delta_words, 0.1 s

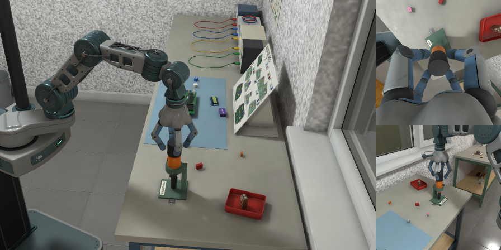R -14 852 1154, 0 100 -1, 22 -1 -98, 58, tips 0 -38 157, 38 0 157, 0 38 157, -39 0 157. Camera 1059, 2 56 83, 100 -4 0

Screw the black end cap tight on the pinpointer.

R right 0 ccw 28 close 1t500500500i500500500r500500500
